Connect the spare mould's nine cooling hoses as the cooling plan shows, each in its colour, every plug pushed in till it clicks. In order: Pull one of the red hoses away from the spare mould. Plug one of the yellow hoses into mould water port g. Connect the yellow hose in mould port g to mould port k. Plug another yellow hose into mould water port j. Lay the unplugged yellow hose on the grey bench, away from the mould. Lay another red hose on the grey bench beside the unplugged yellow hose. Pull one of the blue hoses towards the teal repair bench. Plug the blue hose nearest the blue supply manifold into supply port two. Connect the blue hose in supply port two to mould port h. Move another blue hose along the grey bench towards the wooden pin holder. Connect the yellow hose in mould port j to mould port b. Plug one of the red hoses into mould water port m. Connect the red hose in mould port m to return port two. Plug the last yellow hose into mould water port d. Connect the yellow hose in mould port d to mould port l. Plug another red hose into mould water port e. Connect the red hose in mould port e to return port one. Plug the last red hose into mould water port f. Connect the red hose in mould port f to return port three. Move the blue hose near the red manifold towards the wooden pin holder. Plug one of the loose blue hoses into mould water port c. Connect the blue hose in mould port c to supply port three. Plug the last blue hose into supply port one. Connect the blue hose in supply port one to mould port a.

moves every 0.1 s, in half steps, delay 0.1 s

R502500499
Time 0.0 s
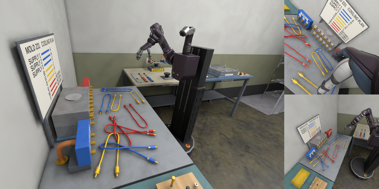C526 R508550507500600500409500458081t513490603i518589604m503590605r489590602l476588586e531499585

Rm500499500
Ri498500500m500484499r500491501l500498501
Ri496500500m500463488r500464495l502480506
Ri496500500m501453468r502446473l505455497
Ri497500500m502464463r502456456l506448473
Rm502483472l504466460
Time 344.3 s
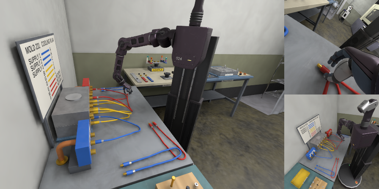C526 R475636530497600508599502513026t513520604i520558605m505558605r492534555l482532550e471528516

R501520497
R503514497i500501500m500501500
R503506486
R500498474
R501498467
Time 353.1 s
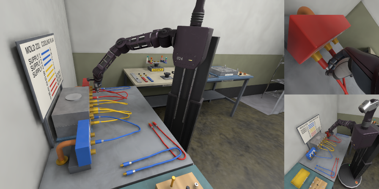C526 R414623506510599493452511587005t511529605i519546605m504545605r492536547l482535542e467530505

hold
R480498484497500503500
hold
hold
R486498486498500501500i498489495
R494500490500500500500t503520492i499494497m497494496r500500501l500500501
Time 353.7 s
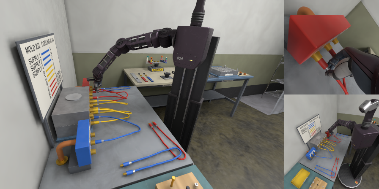C526 R414623506510599493452511587005t512528605i519546605m507545605r492536547l482535542e467531504

R500500494t502505497i500504499m498505499r500499503l501499503
R506500498t501493499i501511500m499512500r500497506l501498506
R506498500t502491500i501512501m500514501r500498507l500499504
R504494500t502490500i501512501m500510501
R503482501t500495500i501505500l500500501
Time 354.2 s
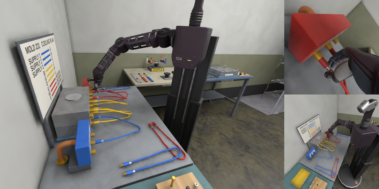C526 R415624506510599493452511587022t513522604i520557605m506557605r492533554l482533548e467529506

R504470498500502500500t500499500i500501500l500500501
R521454483498508501500i500498500
R544446464498518501500l500500501
R572452444498528501500
R591464427498536501500
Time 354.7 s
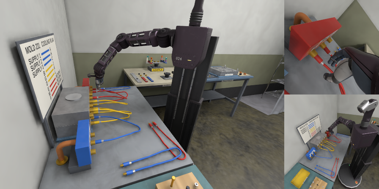C526 R421613501508599492460511591027t513520604i520559605m506559605r492534555l482533549e468522512

R601478419501540502500l500500501
R601490419503540501500
R591498427503534501500e482502462
R578500437503530501500e478490453
R570498440503528501500l501499500e478486448
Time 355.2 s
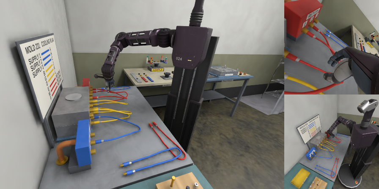C526 R445610482503599490491510599027t513520604i520558605m506559605r492534555l482533550e467521510

R582498436503532501500e479492439
R595500426504538500500e480500426
R602498418504540500500e483508418
R605500415504540500500e487506406
R605500415504542500500e492508404
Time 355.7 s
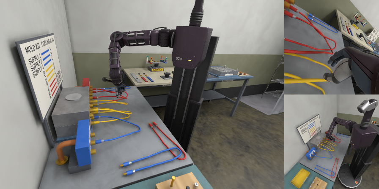C526 R468609463498600493522507597027t513520604i520558605m506559605r492534555l482533550e461520493

R604498416504542500500
R605500415504542500500
R604500416504540500500
R605500415504542498500
R604500416504542498500e523524419
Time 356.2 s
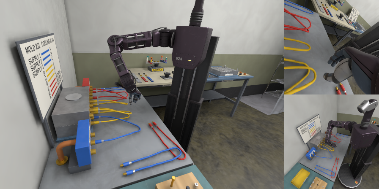C526 R494609441495600499556504583027t513520604i520558605m506559605r492534555l482533550e462524468

R604504418504540498500e529526419
R601510419506538498500e535532423
R591528427505536496500e540542434
R576546438504530494500e542554450
R562564450504524494500e546568464
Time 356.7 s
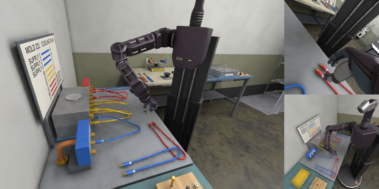C526 R519613420497600506581499559027t513520604i520558605m506559605r492534555l482533550e470532448

R547574463504518494500
R536568472502514495500
R526552480500510496500
R515530489499506498500
hold
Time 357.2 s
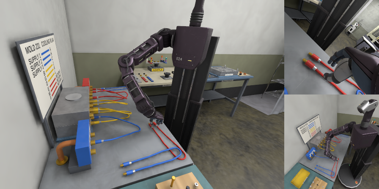C526 R528629413503599510588493548027t513520604i520558605m506559605r492534555l482533550e481547440

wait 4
R503500501
hold
hold
hold
R499506509
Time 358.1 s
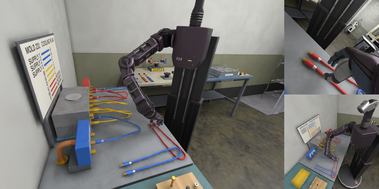C526 R528629412503600509588493547027t513520604i520558605m506559605r492534555l482533550e482548440

R496514517
R493524525502500499500
R491530525503500501500
R494530518
R500528506
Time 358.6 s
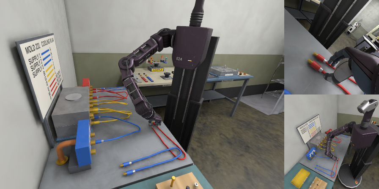C526 R527634417503599510588493547027t513520604i520558605m506559605r492534555l482533550e481551443

R502522499
R504516498
R502508499
hold
hold
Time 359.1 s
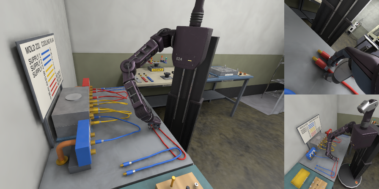C526 R526640418502599511588493547027t513520604i520558605m506559605r492534555l482533550e484554443

R503500501
hold
R502502499
R502504499t500504500i500495500m500495500
hold
Rt499504500i500495500m500495500
Rt499505500i500494500m500495500
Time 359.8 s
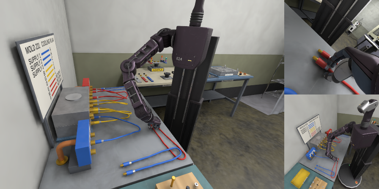C526 R526640418502599510588493547021t513521604i520554605m506555605r492534555l482533550e484554443

Ri500495500m500495500
Rt499505500i500494500m500495500
Rt500505500i500494500m500494500
Rt500506500i500494500m500494500
Rt500506500i500494500m500494500
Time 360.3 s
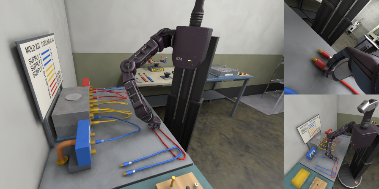C526 R526640418502599510588493547010t513525605i520547606m506547606r492534555l482533550e484554443

Rt500502499i499499499m500494499
Ri499499499m500494499
Rt500506499i499496499m499498499
Rt501516496i499491497m499495497r500500499
Rt502525492i497487495m499492495r500500498l500500498
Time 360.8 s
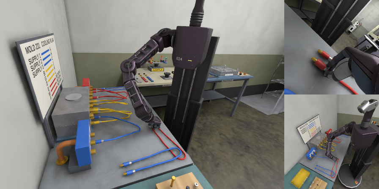C526 R526640418502599510588493547007t513524605i520544606m506543606r492534555l482533550e484554443

Rt503530488i495485493m499488493
R503502501r500500497l501500498
R503498503l501500498
R502492504i493488494r500500498
R498484510t503526491i493489496m501489494r500500498l500500498
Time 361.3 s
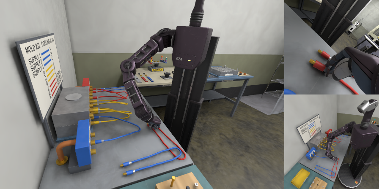C526 R526639418502599510588493547004t512526605i523542605m503543606r492533552l483533547e484554443

R491484530500502500500t502519494i495492497m501492496r500500498l500500498
R484490550500504500500t502516496i498491497m502493497r500500498
R478496561500504500500t502516495r500500498l500501498
R477496564500504500500m501493496r500501498
R479496563500504500500m500492496
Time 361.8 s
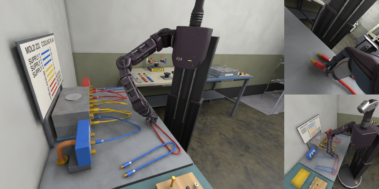C526 R522637429502599510589493545005t513526606i522543606m505543606r492533549l482533544e477551451

R480496562502504499500t501518495i496491497l500501499
R479498563502504499500r499501499
R476498562502504499500
R476496562500504500500
R478496561500504500500r500501499l500501500
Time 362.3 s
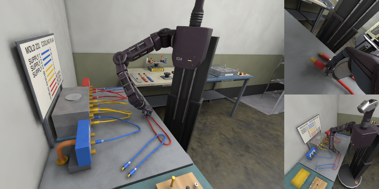C526 R516636445503599510591493541005t513526606i521544606m506543607r491535547l482534543e470547465

R479496563500504500500
R480498560500504500500
R479498563502504499500r500501500
R480496560502504499500
R481496549501504502500
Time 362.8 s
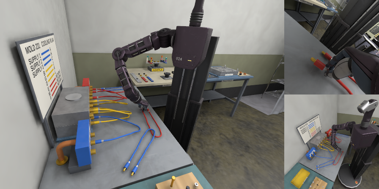C526 R510635462504599510592492538005t513526606i521544606m506543607r492536547l482535543e466543480

R488498538i497490496
R493500520500502500500e496490512
hold
hold
hold
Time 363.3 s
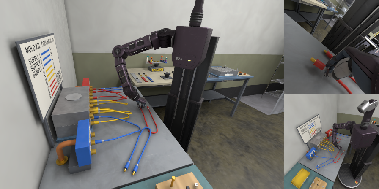C526 R507635469504599510593493536005t513526606i521544606m506543607r492536547l482535543e465540486

R502498499
hold
hold
R495494513499498503500
R485488532497496503500
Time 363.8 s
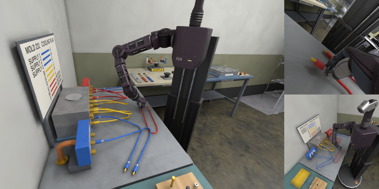C526 R507635469504599510593493536005t513526606i521544606m506543607r492536547l482535543e465540486

R477480549496492506500
R469476561497492508500
R469474565497492508500
R467472566497490508500
R466470564499488509500
